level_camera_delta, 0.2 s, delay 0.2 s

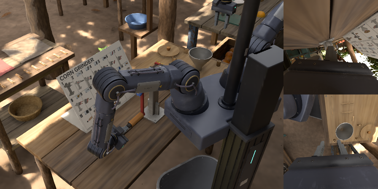R 399 708 1404, 0 100 0, -78 0 62, 42. L -82 996 949, 42 39 82, -71 -42 56, 0. Base. Camera 1856, 0 64 77, 100 1 0

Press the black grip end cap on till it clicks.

R499500500500500500500 L499500499501501499525
